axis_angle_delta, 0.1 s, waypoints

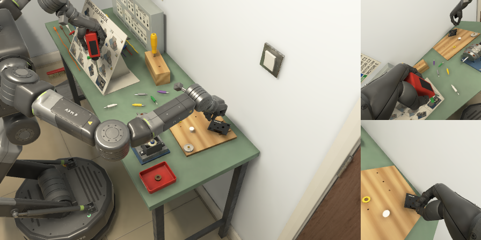R 603 -420 116, 5 2 -100, 95 30 5, 0, tips 15 43 124, 24 53 125, 6 54 125, -10 42 57, -21 41 52. L 321 0 284, 0 0 -100, -98 17 0, 36, tips 15 -19 124, 21 -70 125, 4 -70 125, -13 -68 121, -27 -67 109. Base. Camera 47 -1082 992, 37 58 -72, 86 -51 3

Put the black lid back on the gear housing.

right position: 0.3 0.0 -0.5; rotation: 0.04 0.02 1.00 1.8; thumb: 0.0 -0.3 0.0; index: 0.0 0.2 -0.1; middle: 0.0 0.2 0.0; ring: 0.0 -0.1 0.3; little: 0.1 -0.1 0.2
left position: 0.0 0.0 0.1; rotation: -0.84 -0.54 0.04 0.1; gripper: 2.1; thumb: 0.2 -3.9 -1.4; index: -0.1 2.2 -0.7; middle: 0.0 1.3 -0.5; ring: 0.1 0.5 -0.1; little: 0.0 0.0 0.0
base: 0.0 0.0 0.0
